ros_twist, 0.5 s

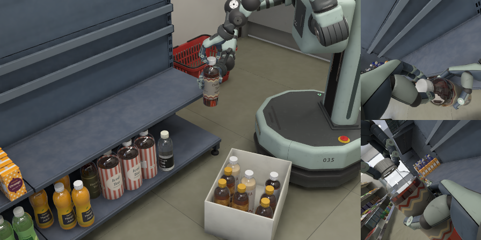R 488 153 529, -10 99 0, 99 10 0, 54, tips 13 7 104, 18 74 105, 3 74 105, -11 75 102. L 491 145 623, 0 0 -100, -99 15 0, 26, tips 13 -17 105, 18 -55 105, 3 -58 106, -11 -49 102. Camera 599 1616 1350, 1 -83 -56, -100 1 -3

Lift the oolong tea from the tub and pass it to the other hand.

right_twist: {linear: {x: 0.000, y: 0.000, z: 0.000}, angular: {x: 0.00, y: 0.00, z: 0.00}}
right_gripper: {position: 0.039}
right_thumb: {thumb_x: 0.000, thumb_y: 0.000, thumb_z: 0.000}
right_index: {index_x: -0.001, index_y: -0.002, index_z: 0.000}
right_middle: {middle_x: 0.000, middle_y: -0.002, middle_z: 0.000}
right_ring: {ring_x: 0.000, ring_y: -0.002, ring_z: 0.000}
left_twist: {linear: {x: 0.000, y: 0.000, z: -0.002}, angular: {x: 0.00, y: 0.00, z: 0.00}}
left_gripper: {position: 0.012}
left_thumb: {thumb_x: -0.001, thumb_y: 0.013, thumb_z: 0.006}
left_index: {index_x: 0.000, index_y: -0.006, index_z: 0.003}
left_middle: {middle_x: -0.001, middle_y: -0.005, middle_z: 0.002}
left_ring: {ring_x: 0.000, ring_y: 0.000, ring_z: 0.000}
